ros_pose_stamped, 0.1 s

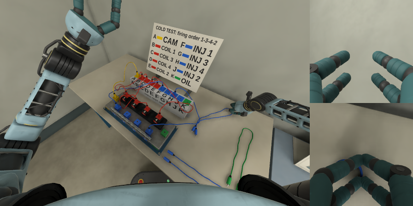R 481 -530 843, 40 -18 -90, -42 -91 0, 0, tips 18 -3 130, 19 6 131, -19 4 130, -19 -5 130. L 506 102 1362, 44 -67 60, 16 -60 -78, 30, tips 19 23 131, 19 -24 131, -19 -24 131, -19 23 131. Base. Head -2 52. Camera 128 -3 1399, 61 -2 -79, -4 -100 0
right_pose: {position: {x: 0.4814, y: -0.5296, z: 0.8430}, orientation: {x: 0.951, y: -0.210, z: 0.220, w: 0.048}}
right_gripper: {position: 0.0000}
right_thumb: {thumb_x: 0.0182, thumb_y: -0.0032, thumb_z: 0.1297}
right_index: {index_x: 0.0186, index_y: 0.0057, index_z: 0.1312}
right_middle: {middle_x: -0.0186, middle_y: 0.0041, middle_z: 0.1300}
right_ring: {ring_x: -0.0186, ring_y: -0.0051, ring_z: 0.1300}
left_pose: {position: {x: 0.5059, y: 0.1025, z: 1.3623}, orientation: {x: -0.170, y: 0.414, z: -0.878, w: 0.168}}
left_gripper: {position: 0.0301}
left_thumb: {thumb_x: 0.0185, thumb_y: 0.0227, thumb_z: 0.1309}
left_index: {index_x: 0.0186, index_y: -0.0236, index_z: 0.1313}
left_middle: {middle_x: -0.0186, middle_y: -0.0235, middle_z: 0.1315}
left_ring: {ring_x: -0.0186, ring_y: 0.0230, ring_z: 0.1311}
base: {forward: 0.0000, left: 0.0000, turn_left: 0.000}
head: {pan: -0.036, tilt: 0.909}

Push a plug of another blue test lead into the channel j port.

right_pose: {position: {x: 0.4661, y: -0.5680, z: 0.8432}, orientation: {x: 0.944, y: -0.226, z: 0.232, w: 0.053}}
right_thumb: {thumb_x: 0.0183, thumb_y: 0.0237, thumb_z: 0.1103}
right_index: {index_x: 0.0186, index_y: -0.0348, index_z: 0.0955}
right_middle: {middle_x: -0.0186, middle_y: -0.0339, middle_z: 0.0967}
right_ring: {ring_x: -0.0186, ring_y: 0.0334, ring_z: 0.0977}
left_pose: {position: {x: 0.5059, y: 0.1022, z: 1.3623}, orientation: {x: -0.170, y: 0.413, z: -0.879, w: 0.168}}
left_gripper: {position: 0.0306}
left_thumb: {thumb_x: 0.0185, thumb_y: 0.0232, thumb_z: 0.1309}
left_index: {index_x: 0.0186, index_y: -0.0240, index_z: 0.1312}
left_middle: {middle_x: -0.0186, middle_y: -0.0231, middle_z: 0.1310}
left_ring: {ring_x: -0.0186, ring_y: 0.0231, ring_z: 0.1314}
head: {pan: -0.034, tilt: 0.909}
